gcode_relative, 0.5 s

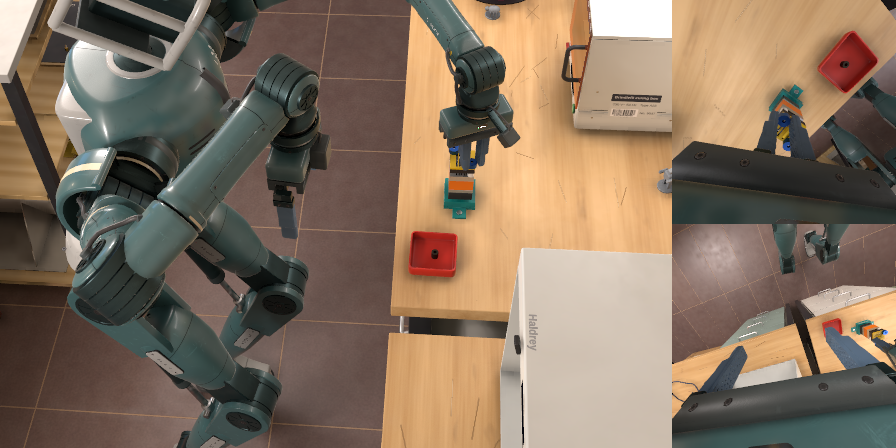R 320 -206 372, 0 0 -100, 0 100 0, 110. L 530 112 123, 0 0 -100, -87 -49 0, 17. Base. Camera 586 -1044 1448, -15 59 -79, 98 20 -4

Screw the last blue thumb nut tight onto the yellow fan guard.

T2 G91 G1 X0.0 Y0.0 Z12.6 A0.0 B0.0 C-0.2 S31.6
